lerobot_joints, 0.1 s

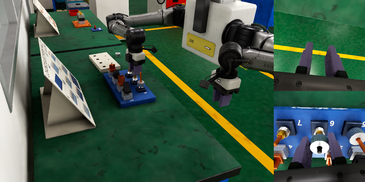R joints 82 31 -84 119 85 -95 -97, 420 -77 95, 0 0 -100, -7 100 0, 33. L joints 98 89 -91 136 96 -95 39, 321 390 150, 0 0 -100, -14 -99 0, 27. Torso joints 270. Base. Camera 951 906 630, -42 -76 -51, -88 48 0
{"right_j1.pos": 82.2, "right_j2.pos": 30.9, "right_j3.pos": -84.4, "right_j4.pos": 119.0, "right_j5.pos": 84.6, "right_j6.pos": -94.6, "right_j7.pos": -96.6, "right_grip.pos": 36, "left_j1.pos": 98.1, "left_j2.pos": 88.6, "left_j3.pos": -90.9, "left_j4.pos": 135.8, "left_j5.pos": 95.6, "left_j6.pos": -94.9, "left_j7.pos": 39.5, "left_grip.pos": 28, "t1.pos": 269.6, "forward.pos": 0.0, "left.pos": 0.0, "turn_left.pos": 0.0}

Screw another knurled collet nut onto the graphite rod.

{"right_j1.pos": 81.0, "right_j2.pos": 31.0, "right_j3.pos": -85.2, "right_j4.pos": 118.9, "right_j5.pos": 83.0, "right_j6.pos": -93.8, "right_j7.pos": -96.8, "right_grip.pos": 0, "left_j1.pos": 98.1, "left_j2.pos": 88.6, "left_j3.pos": -90.9, "left_j4.pos": 135.8, "left_j5.pos": 95.6, "left_j6.pos": -94.9, "left_j7.pos": 39.5, "left_grip.pos": 28, "t1.pos": 269.6, "forward.pos": 0.0, "left.pos": 0.0, "turn_left.pos": 0.0}
